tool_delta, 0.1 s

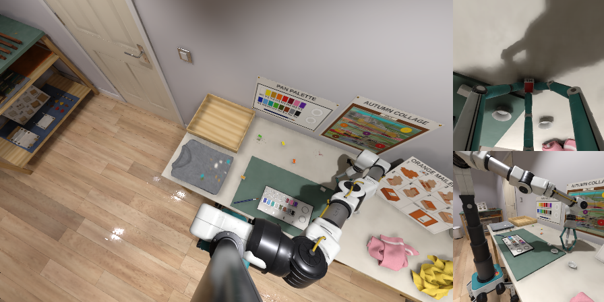R 718 1223 225, 1 94 -34, 89 -17 -43, 18, tips 0 -17 199, 14 10 200, -10 5 198. Base. Camera 2039, -1 93 36, 100 1 0

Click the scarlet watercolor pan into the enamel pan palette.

R498502492500500501505t500498500i502501500m498501500 B500500500
